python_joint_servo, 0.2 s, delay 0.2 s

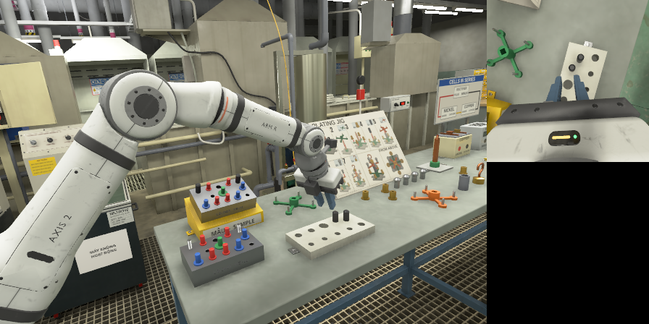R joints 11 35 79 7 40 163, 767 -139 90, 46 2 -89, 3 -100 -1, 23. Torso joints 385. Base. Camera 139 -493 415, 66 71 -26, 71 -70 -9
arm.servo_j([0.185, 0.613, 1.370, 0.129, 0.694, 2.845])
arm.gripper.move(0.023)
torso.move(0.385)
base.move(0.000, 0.000, 0.000)

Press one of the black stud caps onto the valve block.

arm.servo_j([0.192, 0.705, 1.245, 0.131, 0.719, 2.840])
